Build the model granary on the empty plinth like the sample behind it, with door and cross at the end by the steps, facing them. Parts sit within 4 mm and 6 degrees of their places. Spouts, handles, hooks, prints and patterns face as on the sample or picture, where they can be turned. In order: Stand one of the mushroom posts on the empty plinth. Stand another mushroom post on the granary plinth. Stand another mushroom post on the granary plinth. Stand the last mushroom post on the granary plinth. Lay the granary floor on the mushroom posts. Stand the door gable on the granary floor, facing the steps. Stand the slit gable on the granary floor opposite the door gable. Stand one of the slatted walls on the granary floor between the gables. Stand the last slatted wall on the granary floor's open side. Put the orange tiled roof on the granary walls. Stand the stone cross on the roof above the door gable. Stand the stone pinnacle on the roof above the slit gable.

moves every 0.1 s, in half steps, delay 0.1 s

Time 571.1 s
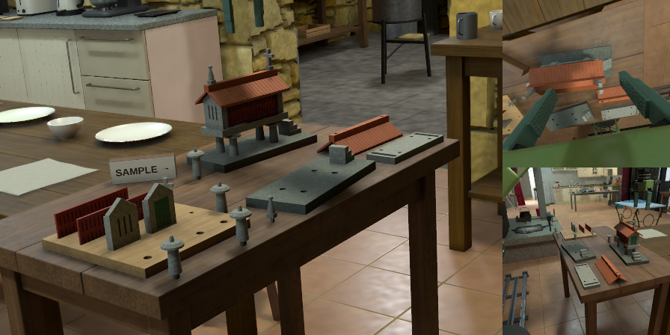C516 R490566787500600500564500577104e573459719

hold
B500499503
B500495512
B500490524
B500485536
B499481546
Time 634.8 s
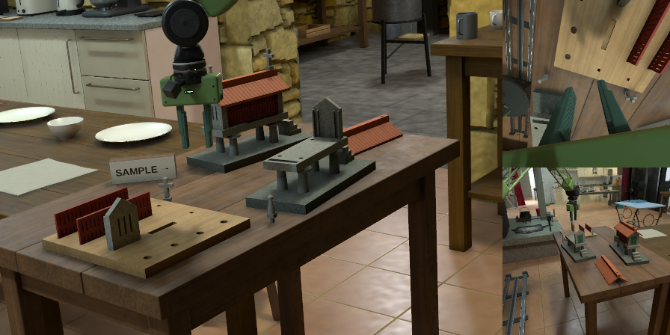C516 R463606640500600496401501517036e561483657

R421514428498536501500
R420516429498536501500
R420516429498538504500
R425516433498536504500
R434514440498530501500
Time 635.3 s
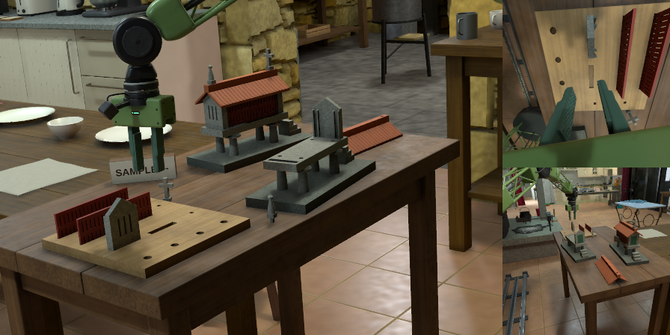C516 R439611619497600495416500554036e547513643

R451512457498520501500
R470508473500510503500
R487500490500504503500
hold
R498498501
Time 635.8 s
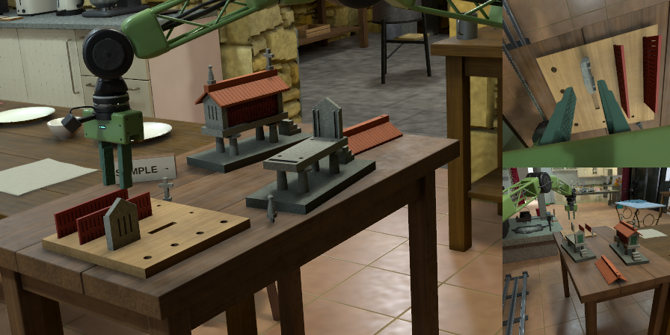C516 R430613610496600495423500564036e543526639

hold
R500502500
R500514500
R500526500
R500546500
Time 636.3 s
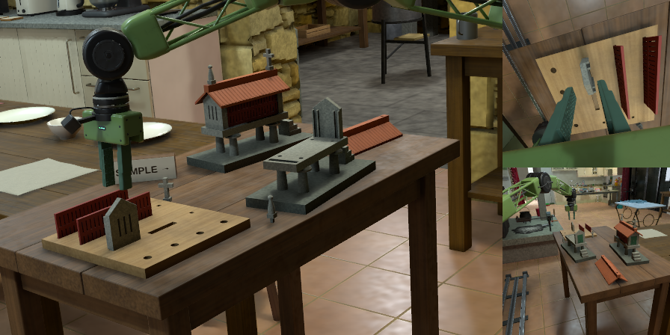C516 R430614610495600495423500564036e543527639

R500554500
R500548500
R500532500
R500512500
hold
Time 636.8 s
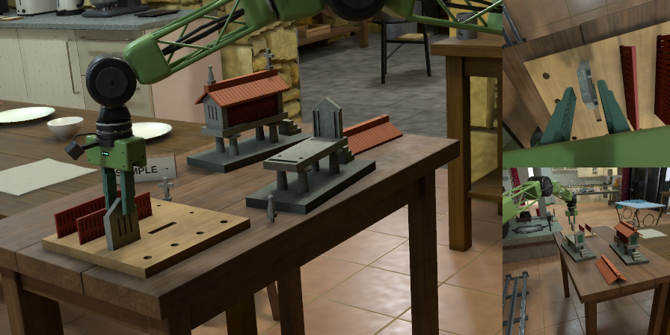C516 R430626610495600495423500564036e541532639

hold
hold
R500500500500500500465
hold
hold
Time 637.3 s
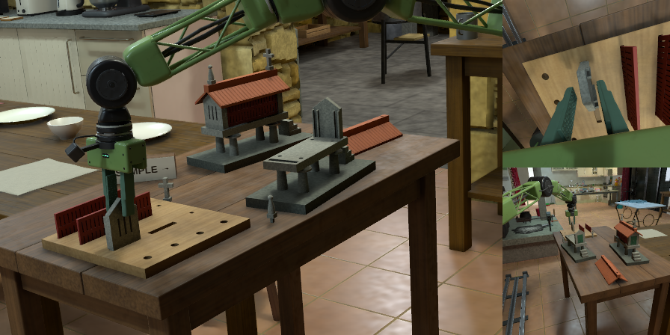C516 R430626610495600495423500564028e541532639

hold
hold
hold
hold
hold
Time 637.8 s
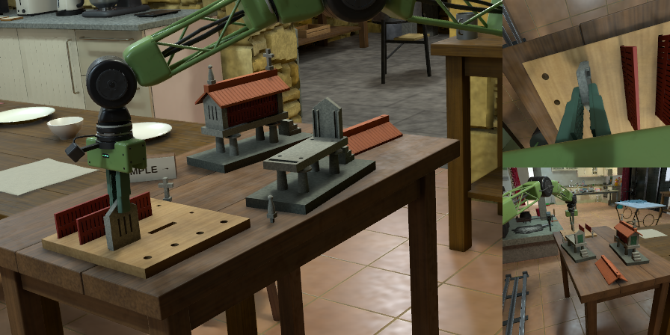C516 R430626610495600495423500564011e541532639

R500488500
R501476502
R508462506500506500500
R517458514500512500500
R539456527500522500500
